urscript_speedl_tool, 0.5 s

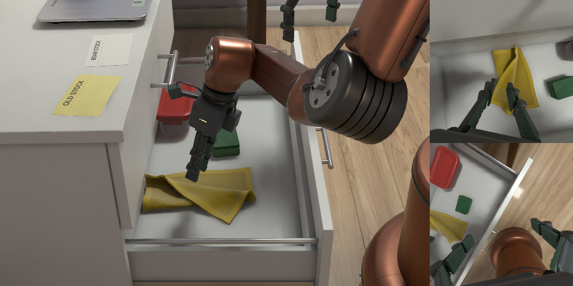R 195 597 1287, 0 100 0, 73 0 68, 138. L -66 757 996, -26 96 8, 42 4 91, 30. Camera 869, -2 57 82, 100 4 0

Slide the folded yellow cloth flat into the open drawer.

speedl(in_tool([0.000, 0.000, 0.000, 0.00, 0.00, 0.00]), a=5) # right
rq_move(0) # right
speedl(in_tool([-0.088, -0.035, -0.047, -0.17, -0.36, 0.45]), a=5) # left
rq_move(200) # left
